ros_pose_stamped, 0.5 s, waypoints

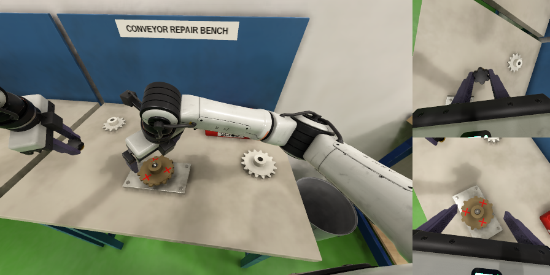R 466 104 125, 35 29 -89, 63 -78 0, 128. L 528 354 146, 40 10 -91, 90 16 41, 40. Base. Head -9 45. Camera 150 -11 496, 70 -11 -71, -15 -99 0
right_pose: {position: {x: 0.4663, y: 0.1042, z: 0.1252}, orientation: {x: -0.917, y: -0.324, z: -0.221, w: 0.077}}
right_gripper: {position: 0.1280}
left_pose: {position: {x: 0.5276, y: 0.3538, z: 0.1461}, orientation: {x: 0.627, y: 0.750, z: 0.170, w: 0.124}}
left_gripper: {position: 0.0403}
base: {forward: 0.0000, left: 0.0000, turn_left: 0.000}
head: {pan: -0.149, tilt: 0.785}

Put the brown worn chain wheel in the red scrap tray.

right_pose: {position: {x: 0.4653, y: 0.1173, z: 0.1241}, orientation: {x: -0.911, y: -0.336, z: -0.226, w: 0.082}}
left_pose: {position: {x: 0.5293, y: 0.3595, z: 0.1470}, orientation: {x: 0.627, y: 0.749, z: 0.176, w: 0.125}}
left_gripper: {position: 0.0304}
